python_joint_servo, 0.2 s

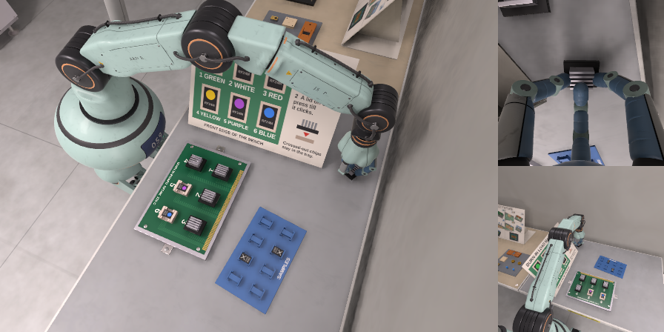R joints 0 53 51 -1 66 60, 654 2 27, 1 -1 -100, 51 -86 2, 22, tips 0 -23 147, 21 13 147, 8 -4 131. Torso joints 253. Camera 548 -448 790, -18 44 -88, 95 31 -4
arm.servo_j([-0.007, 0.927, 0.890, -0.012, 1.154, 1.051])
arm.gripper.move(0.022)
arm.move_thumb(0.000, -0.023, 0.147)
arm.move_index(0.021, 0.013, 0.147)
arm.move_middle(0.008, -0.004, 0.131)
torso.move(0.253)

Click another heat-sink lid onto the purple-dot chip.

arm.servo_j([-0.003, 0.873, 0.913, -0.011, 1.184, 1.041])
arm.gripper.move(0.007)
arm.move_thumb(0.000, -0.018, 0.145)
arm.move_index(0.017, 0.007, 0.145)
arm.move_middle(0.008, -0.005, 0.130)
